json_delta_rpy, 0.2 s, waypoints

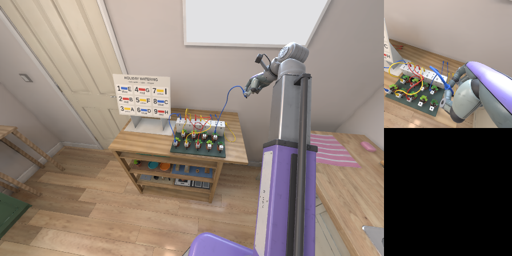R 659 138 1369, -26 39 -88, 96 14 -22, 0, tips 19 39 103, 18 62 104, 7 32 69, -8 29 63, -17 31 55. Base. Head 18 43. Camera 35 198 1686, 70 23 -68, 31 -95 0

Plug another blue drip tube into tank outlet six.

{"arm": {"position": {"x": -53.8, "y": 3.3, "z": -50.0}, "rotation": {"roll": 9.1, "pitch": -2.0, "yaw": 10.8}, "grip": 0.01, "thumb": {"thumb_x": 1.0, "thumb_y": 13.0, "thumb_z": -9.0}, "index": {"index_x": 2.0, "index_y": -11.0, "index_z": -5.0}, "middle": {"middle_x": 0.0, "middle_y": 0.1, "middle_z": 0.2}, "ring": {"ring_x": -0.2, "ring_y": 0.1, "ring_z": -1.1}, "little": {"little_x": 0.6, "little_y": 0.0, "little_z": 1.1}}, "base": {"forward": 0.1, "left": -0.2, "turn_left": 0.0}}
